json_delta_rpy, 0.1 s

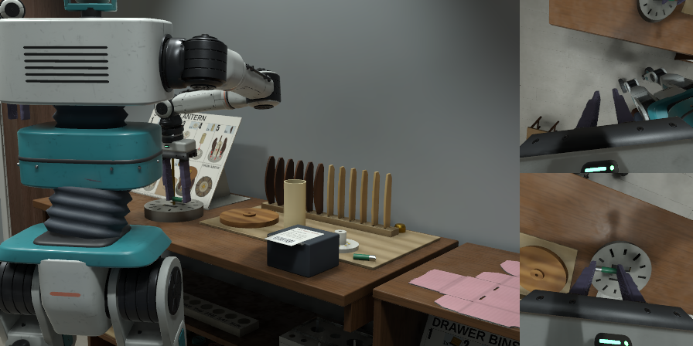R 480 -63 64, 9 -5 -99, 42 91 -1, 49. L 299 300 308, 0 0 -100, -26 -97 0, 30. Base. Camera -1257 -539 482, 97 14 -19, 14 -99 0

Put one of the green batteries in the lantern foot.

{"right": {"position": {"x": 4.2, "y": 9.9, "z": -3.4}, "rotation": {"roll": 0.0, "pitch": -0.2, "yaw": -0.2}, "grip": 0.31}}
